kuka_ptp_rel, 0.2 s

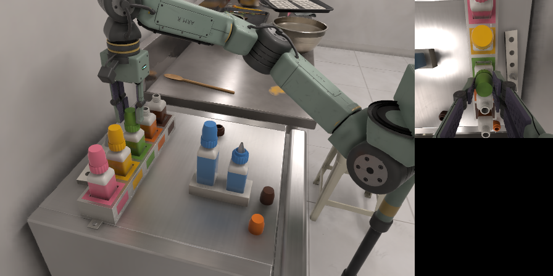R joints 38 111 -75 75 -73 108 -46, 782 29 156, 1 0 -100, 100 -2 1, 30. Torso joints 570. Base. Camera 466 581 538, 19 -79 -58, -96 -26 5

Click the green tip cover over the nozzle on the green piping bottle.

PTP_REL {A1 0.36, A2 -0.21, A3 0.06, A4 0.73, A5 -0.26, A6 -0.56, A7 0.19}
GRIP(0.1)
